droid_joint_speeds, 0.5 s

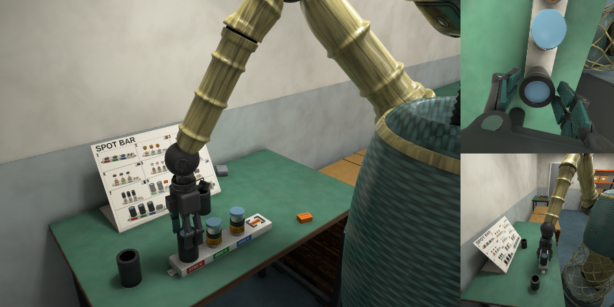R joints 143 -11 24 116 -16 -27 157, 607 34 908, 1 -1 -100, -88 47 -1, 70. Torso joints 619. Base. Camera 111 634 1496, 47 -78 -41, -86 -51 0

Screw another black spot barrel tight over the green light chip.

[0.05, 0.17, 0.16, -0.06, -0.27, -0.23, -0.35, 0.31, -0.002, 0.000, 0.000, 0.000]
